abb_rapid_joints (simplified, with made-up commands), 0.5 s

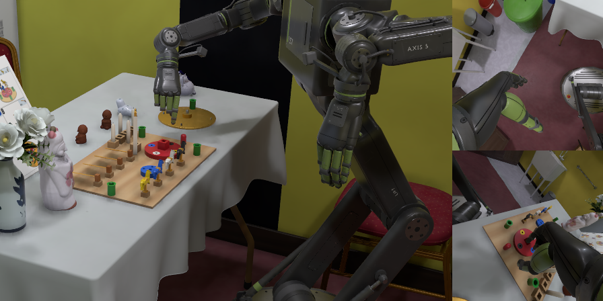R joints 6 68 -24 104 101 -64 -72, 342 -310 832, -1 2 -100, 13 99 2, 29, tips 15 17 124, 15 77 125, 6 44 74, -10 40 66, -22 39 60. L joints 65 132 -69 136 101 -78 41, 141 430 1029, -47 -32 -83, -68 -47 56, 96, tips 15 12 123, 21 -106 124, 4 -106 125, -13 -107 122, -28 -104 102. Torso joints 449. Base. Camera 726 1685 1635, -24 -88 -41, -97 24 6
T_ROB_R: MoveAbsJ [6.3,68.1,-24.0,103.9,101.3,-64.3,-71.8], v10, fine, tool0;
T_ROB_R: g_MoveTo 28.6;
T_ROB_R: Set_thumb [15.1,16.5,124.3];
T_ROB_R: Set_index [15.1,76.5,125.5];
T_ROB_R: Set_middle [6.4,43.8,74.4];
T_ROB_R: Set_ring [-10.1,40.2,66.1];
T_ROB_R: Set_little [-21.5,38.7,59.5];
T_ROB_L: MoveAbsJ [64.8,132.0,-68.7,136.4,101.1,-77.6,41.3], v10, fine, tool0;
T_ROB_L: g_MoveTo 96.0;
T_ROB_L: Set_thumb [15.1,12.0,123.1];
T_ROB_L: Set_index [21.1,-105.7,124.2];
T_ROB_L: Set_middle [4.0,-106.2,125.3];
T_ROB_L: Set_ring [-12.5,-106.9,121.5];
T_ROB_L: Set_little [-28.1,-104.4,102.2];
Set_torso [449.4];
Set_base [0.0,0.0,0.0];

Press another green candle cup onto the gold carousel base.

T_ROB_R: MoveAbsJ [24.0,49.6,-35.5,104.2,83.3,-70.4,-53.5], v300, fine, tool0;
T_ROB_R: g_MoveTo 28.9;
T_ROB_R: Set_thumb [15.1,16.0,124.3];
T_ROB_R: Set_index [15.2,77.1,125.4];
T_ROB_R: Set_middle [6.4,44.0,73.9];
T_ROB_R: Set_ring [-10.1,40.3,66.0];
T_ROB_R: Set_little [-21.0,38.9,59.7];
Set_base [-0.1,0.0,0.0];
